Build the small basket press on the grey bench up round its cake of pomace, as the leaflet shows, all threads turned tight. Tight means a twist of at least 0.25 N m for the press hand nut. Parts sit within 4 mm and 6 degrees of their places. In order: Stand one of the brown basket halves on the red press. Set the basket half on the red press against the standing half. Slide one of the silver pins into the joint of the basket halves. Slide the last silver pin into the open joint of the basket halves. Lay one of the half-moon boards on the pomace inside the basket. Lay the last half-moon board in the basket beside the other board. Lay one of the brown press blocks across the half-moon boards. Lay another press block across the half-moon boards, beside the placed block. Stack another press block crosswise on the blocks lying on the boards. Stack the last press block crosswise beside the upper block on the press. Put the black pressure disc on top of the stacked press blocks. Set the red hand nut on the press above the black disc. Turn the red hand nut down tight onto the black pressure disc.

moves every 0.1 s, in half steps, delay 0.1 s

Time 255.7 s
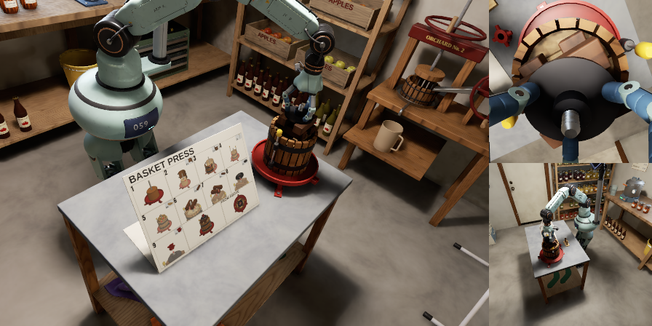C540 R566643502501600500598499480069t500458646i537522647m463521647e484554514

Ri501500500
hold
R500500498
R500494498i499500500
R500480500
R500460502m501499500
R500446502i499499500
R500440500
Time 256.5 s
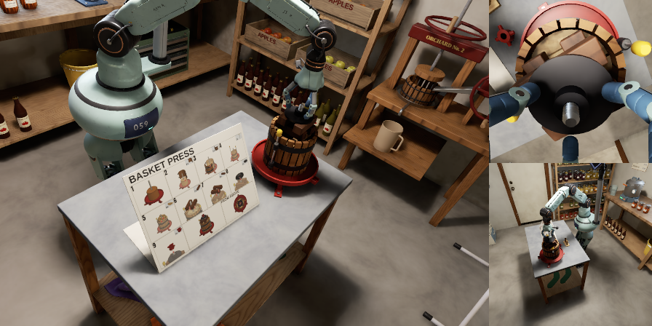C540 R566638502501600500598499480069t500458646i537522647m462522647e483553514

R490444498
R472456495
R456466493498500494500
R448476491498500488500
R444484491498500486500
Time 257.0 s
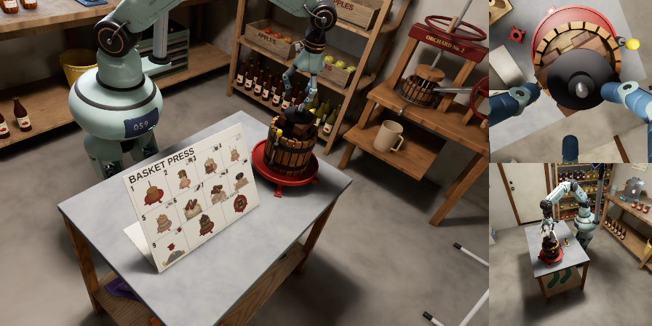C540 R561625501503600499598497480068t500458646i536521647m463521647e475544515

R448494491496500486500
R452504491496500486500
R450516491498500486500
R446530491496500484500
R442548492493500480500
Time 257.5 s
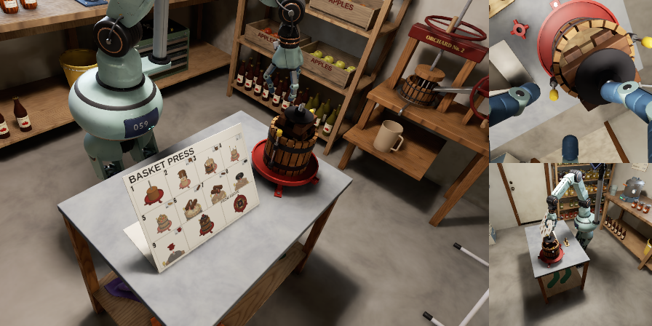C540 R547625499517598496596482480068t500458646i536521647m463521647e457530516

R438570492493500480500
R436592494496500486500
R442606498498500494500
R450614501
R458618505500498508500
